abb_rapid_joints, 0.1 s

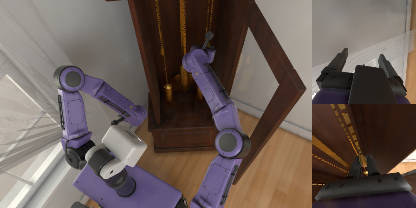R joints 120 4 71 61 59 64 43, 723 27 1118, 83 10 -55, 12 -99 0, 21. L joints 144 25 23 138 -60 -106 92, 365 339 889, 16 81 -57, -38 -48 -79, 94. Torso joints 659. Camera -5 -258 1994, 37 34 -86, 52 -85 -11
T_ROB_R: MoveAbsJ [119.6,4.2,70.9,61.2,59.5,64.2,42.8], vmax, fine, tool0;
T_ROB_R: g_MoveTo 21.3;
T_ROB_L: MoveAbsJ [143.9,25.4,23.2,138.3,-60.5,-105.8,91.6], vmax, fine, tool0;
T_ROB_L: g_MoveTo 94.0;
Set_torso [658.9];

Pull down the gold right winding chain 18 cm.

T_ROB_R: MoveAbsJ [118.9,3.1,71.3,59.6,60.1,63.7,41.9], vmax, fine, tool0;
T_ROB_R: g_MoveTo 0.0;
T_ROB_L: MoveAbsJ [134.4,20.5,23.9,137.8,-64.1,-102.7,99.7], vmax, fine, tool0;
